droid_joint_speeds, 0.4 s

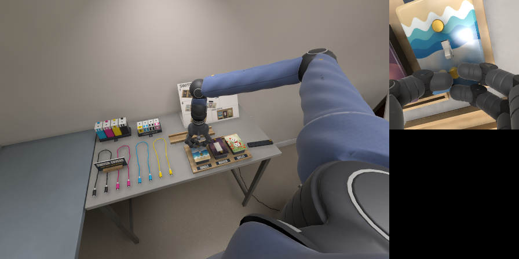R joints 89 60 -107 112 -73 -8 87, 650 -400 921, 0 0 -100, 58 81 0, 0, tips 0 -13 158, 15 13 160, -15 5 157. Torso joints 820. Base. Head -32 43. Camera 127 -53 1641, 62 -38 -69, -53 -85 0

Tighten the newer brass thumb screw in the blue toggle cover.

[-0.05, 0.03, 0.08, 0.02, -0.05, -0.02, 1.77, 1.00, 0.000, -0.004, 0.001, 0.000, 0.000, 0.000, 0.000, 0.000, 0.000, -0.006, 0.000, 0.000, 0.000, 0.00, 0.00]
